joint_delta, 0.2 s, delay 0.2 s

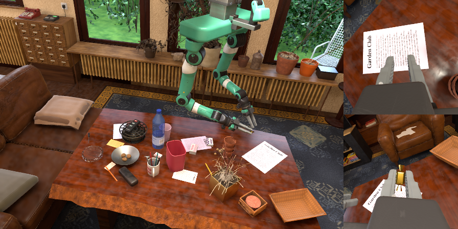R joints -29 -15 93 44 -10 -20, 337 21 340, 76 56 -34, 41 -81 -42, 14. L joints -11 -24 109 -14 -49 10, 279 192 266, 60 7 -80, -7 -99 -14, 22. Torso joints 471. Base. Camera 908 -1296 1417, -56 58 -59, 69 72 5

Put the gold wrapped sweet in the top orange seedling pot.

R414509484434369546498 L501500500501500499500
